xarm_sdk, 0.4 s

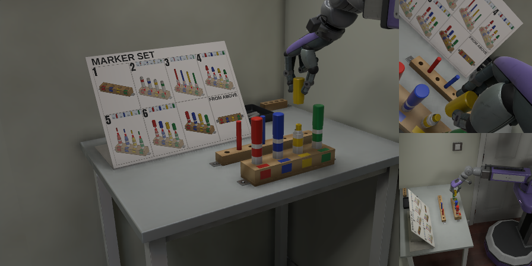R 671 -76 198, 0 0 -100, 99 17 0, 16, tips 15 32 121, 24 64 123, 6 64 122, -8 29 64, -17 31 57. Base. Camera -84 504 425, 87 -38 -33, -41 -91 -5
arm.set_servo_cartesian([671.0, -75.8, 197.5, -179.9, 0.1, 99.8])
arm.set_gripper_position(150)
arm.move_thumb(15.1, 32.1, 121.5)
arm.move_index(23.9, 63.6, 122.6)
arm.move_middle(5.7, 63.5, 122.5)
arm.move_ring(-7.6, 28.8, 64.3)
arm.move_little(-16.7, 31.2, 56.6)
base.move(0.0, 0.0, 0.0)

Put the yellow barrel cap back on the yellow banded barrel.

arm.set_servo_cartesian([670.1, -76.9, 180.3, -179.9, 0.0, 99.9])
arm.set_gripper_position(14)
arm.move_thumb(18.0, 57.0, 110.5)
arm.move_index(21.7, 50.7, 118.8)
arm.move_middle(5.4, 50.6, 116.6)
arm.move_ring(-7.8, 29.1, 62.9)
arm.move_little(-16.2, 31.3, 57.5)
base.move(0.2, 0.0, 0.0)
